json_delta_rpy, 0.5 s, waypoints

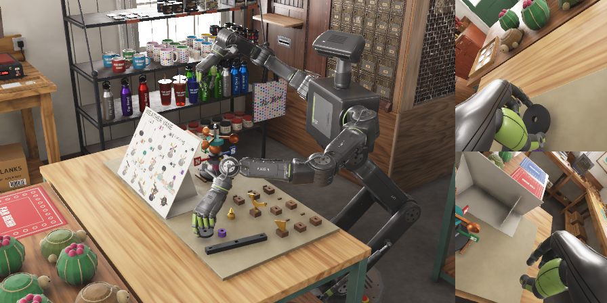R 483 -323 309, -1 0 -100, 99 17 -1, 8, tips 15 30 124, 15 63 126, 7 43 75, -10 40 66, -21 39 59. L 683 339 48, 1 1 -100, -86 -51 -1, 31, tips 15 -15 124, 15 -76 125, 6 -45 63, -10 -42 56, -22 -42 51. Base. Camera 1053 1734 1008, -28 -86 -42, -95 31 0

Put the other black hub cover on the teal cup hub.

{"right": {"position": {"x": -0.9, "y": 0.3, "z": 0.5}, "thumb": {"thumb_x": 0.1, "thumb_y": -0.4, "thumb_z": 0.0}, "index": {"index_x": -0.1, "index_y": 0.0, "index_z": 0.0}, "middle": {"middle_x": 0.0, "middle_y": -0.1, "middle_z": 0.0}, "ring": {"ring_x": -0.1, "ring_y": 0.1, "ring_z": -0.3}, "little": {"little_x": 0.3, "little_y": -0.1, "little_z": 0.0}}, "left": {"position": {"x": -91.2, "y": -51.3, "z": 151.6}, "rotation": {"roll": -0.2, "pitch": 0.1, "yaw": -14.0}, "grip": 0.16, "thumb": {"thumb_x": 0.9, "thumb_y": -12.8, "thumb_z": -1.8}, "index": {"index_x": 1.4, "index_y": 13.6, "index_z": -1.9}, "middle": {"middle_x": 0.0, "middle_y": 0.0, "middle_z": -0.1}, "ring": {"ring_x": 0.2, "ring_y": 0.1, "ring_z": 0.2}, "little": {"little_x": 0.4, "little_y": 0.0, "little_z": -0.1}}, "base": {"forward": 0.0, "left": -0.1, "turn_left": 0.0}}
